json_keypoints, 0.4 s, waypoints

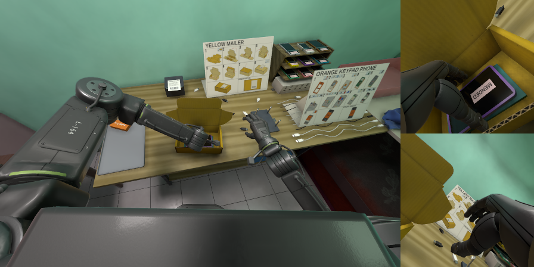R 455 -189 153, 68 18 -71, 69 18 70, 50, tips 12 8 105, 17 71 105, 3 71 105, -10 71 102, -23 73 92. L 460 7 31, 2 0 -100, -100 -3 -2, 81, tips 12 8 104, 18 -86 105, 3 -86 105, -11 -87 102, -23 -86 87. Base. Head 1 57. Camera 123 0 610, 54 1 -84, 1 -100 0
{"right": {"points": [373.7, -210.1, 238.7, 430.9, -194.9, 128.6, 479.4, -182.3, 178.0], "thumb": [12.4, 7.7, 104.8], "index": [17.5, 70.7, 105.3], "middle": [3.2, 70.6, 105.1], "ring": [-10.4, 71.0, 102.0], "little": [-23.3, 72.7, 91.8]}, "left": {"points": [457.7, 7.0, 151.1, 409.4, 5.8, 30.2, 510.0, 8.7, 32.0], "thumb": [12.5, 7.6, 104.1], "index": [17.7, -86.0, 105.3], "middle": [3.2, -85.9, 105.3], "ring": [-10.9, -86.6, 101.9], "little": [-23.4, -85.8, 87.0]}, "base": [0.0, 0.0, 0.000], "head": [0.015, 0.997]}

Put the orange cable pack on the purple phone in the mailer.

{"right": {"points": [373.7, -210.5, 238.6, 430.9, -195.5, 128.5, 479.5, -182.8, 177.8], "thumb": [12.5, 8.0, 104.8], "index": [17.6, 72.2, 105.3], "middle": [3.2, 70.6, 105.5], "ring": [-10.4, 70.9, 101.9]}, "left": {"points": [457.6, 6.1, 155.7, 409.3, 4.8, 34.9, 509.8, 7.6, 36.5], "thumb": [12.3, 7.6, 104.1], "index": [17.6, -85.2, 105.2], "middle": [3.3, -85.8, 105.3], "ring": [-10.8, -86.1, 101.8], "little": [-23.4, -85.8, 87.2]}, "base": [0.0, 0.1, 0.001], "head": [0.013, 0.997]}
